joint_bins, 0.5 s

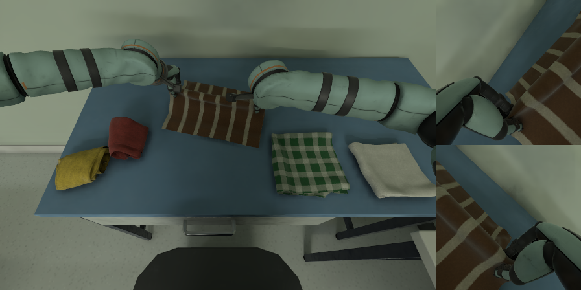R joints 78 47 -70 105 71 -104 124, 564 -115 857, 3 -1 -100, 97 -25 3, 0, tips 11 28 105, 18 40 105, 4 41 105. L joints 88 53 -84 92 69 -58 76, 626 128 857, 4 -1 -100, -97 25 -4, 0, tips 13 -29 105, 18 -41 105, 2 -40 105. Torso joints 194. Base. Head 0 48. Camera 167 0 1298, 52 0 -86, 0 -100 0

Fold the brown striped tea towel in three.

133 131 129 136 132 118 135 0 128 128 128 128 128 128 128 128 128 131 134 132 136 128 125 132 0 128 128 128 128 128 128 128 128 128 128 128 128 128 128 128
